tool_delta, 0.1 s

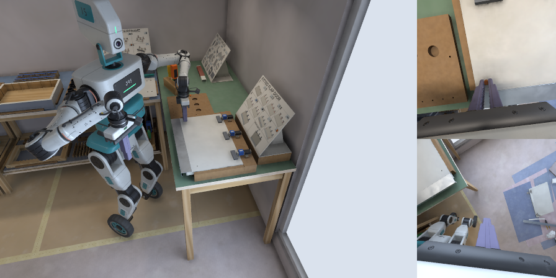R -324 749 786, 0 100 0, -42 0 -91, 0. L -141 972 1367, 0 100 0, 22 0 -98, 12. Base. Camera 1028, 1 64 77, 100 -1 0

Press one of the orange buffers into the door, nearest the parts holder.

L500500500500500500488 B500500500
